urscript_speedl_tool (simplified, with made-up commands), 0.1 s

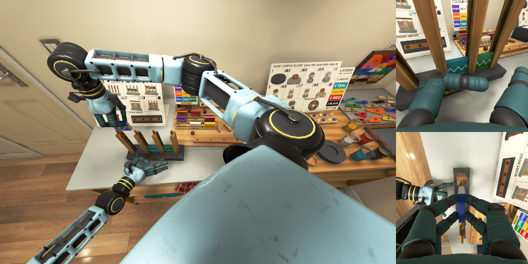R -296 385 310, 0 100 0, 1 0 100, 7, tips 19 -12 130, 19 11 131, -19 11 131, -19 -12 130. L -226 578 255, 33 30 90, 94 0 -35, 54, tips 19 92 115, 19 22 85, -19 -74 128, -19 92 115. Base. Head -49 55. Camera 660, 0 82 57, 100 0 0

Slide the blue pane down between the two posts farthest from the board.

right: speedl(in_tool([-0.018, 0.000, 0.048, -0.09, 0.16, -0.09]), a=5)
right: rq_move(255)
right: set_thumb([0.000, 0.000, 0.000])
right: set_index([0.000, 0.000, 0.000])
right: set_middle([0.000, 0.000, 0.000])
right: set_ring([0.000, 0.000, 0.000])
left: speedl(in_tool([0.012, -0.008, 0.036, 0.00, 0.00, 0.00]), a=5)
left: rq_move(131)
left: set_thumb([0.000, 0.000, 0.000])
left: set_index([0.000, 0.000, 0.000])
left: set_middle([0.000, 0.000, 0.000])
left: set_ring([0.000, 0.000, 0.000])
set_base([0.000, 0.000, 0.00])
set_head([0.00, 0.00])
